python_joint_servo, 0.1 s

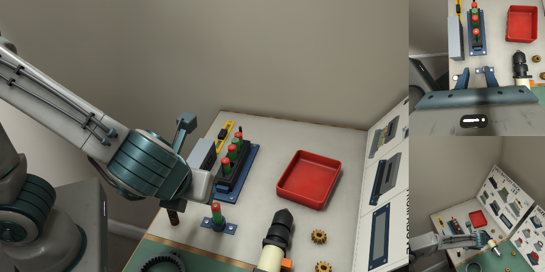R joints 13 0 -24 122 37 64 -110, 414 -113 107, 31 44 -84, 82 -58 0, 35. Torso joints 404. Camera 385 -561 604, 10 77 -63, 97 -23 -13
arm.servo_j([0.227, 0.005, -0.411, 2.135, 0.642, 1.111, -1.916])
arm.gripper.move(0.035)
torso.move(0.404)

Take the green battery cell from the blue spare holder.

arm.servo_j([0.285, 0.098, -0.451, 2.117, 0.851, 1.203, -2.127])
